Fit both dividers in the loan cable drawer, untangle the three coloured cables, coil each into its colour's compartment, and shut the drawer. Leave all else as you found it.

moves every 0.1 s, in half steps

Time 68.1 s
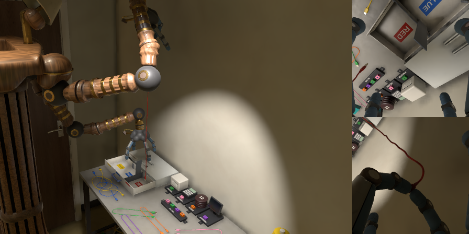C523 R475559655532578554569442543004t500489663i616500677m500512663r384500677e473586557 L457759704508599492445511583186t500602679i604500679m500396679r397500679e352713687

L489498499508524494500t500492500i489500500m500511500r511500500
L485498497511528491500t500495500i490500500m500511500r511500500
L485498497513532490500t500496500i489500500m500511500r512500500
L483498498514536492500t500495500i489500500m500511500r511500500
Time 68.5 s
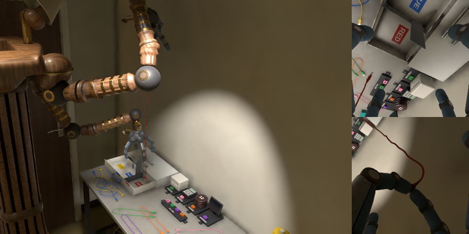C523 R475559655532578555569442543004t500489663i616500677m500512663r384500677e473586557 L455759703513599498465506593162t500593679i590500679m500411679r412500679e346716687

L482500497515538493500t500493500i489500500m500511500r511500500
L483500495517538492500t500492500i489500500m500511500r512500500
L483500495517538492500t500491500i489500500m500511500r512500500
L482498497518536493500t500491500i489500500m500511500r512500500
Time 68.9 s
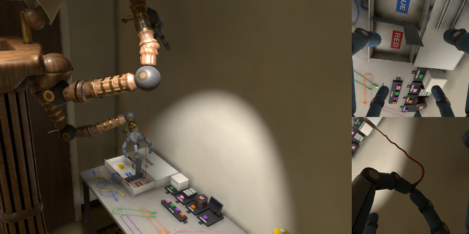C523 R475559655532578554569442543004t500489663i616500677m500512663r384500677e473586557 L452759702519598506495495600140t500584679i576500679m500424679r426500679e339720687

L483498498518536493500t500491500i488500500m500512500r512500500
L482500497519538495500t500491500i488500500m500512500r512500500
L482500497520538497500t500491500i488500500m500512500r512500500
L482500497520536497500t500490500i488500500m500512500r512500500
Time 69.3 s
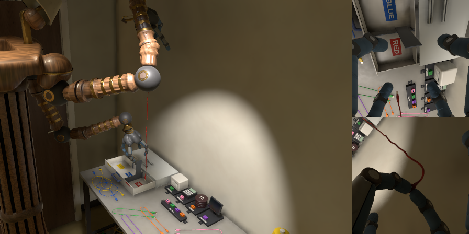C523 R475559655532578555569442543004t500489663i616500677m500512663r384500677e473586557 L449759702525596514523480595115t500572679i562500679m500438679r440500679e331722686

L482498497520536497500t500488500i488500500m500512500r512500500
L482498497522536498500t500488500i487500500m500513500r513500500
L483500498523534500500t500488500i487500500m500513500r513500500
L485500497523534500500t500487500i487500500m500513500r513500500
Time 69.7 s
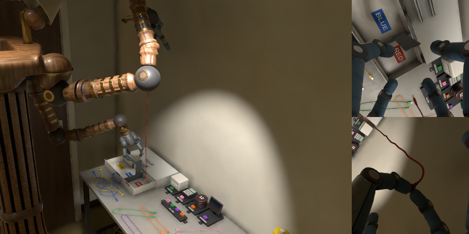C523 R475559655532578555569442543004t500489663i616500677m500512663r384500677e473586557 L446759701531592522548465580086t500558679i548500679m500452679r455500679e324725684

L483500495523536500500t500487500i487500500m500513500r513500500
L483498495526536500500t500487500i487500500m500513500r513500500
L482500497526534500500t500487499i487500499m500513499r506500499
L482500497524532501500t500487499i493500499m500507499r507500499
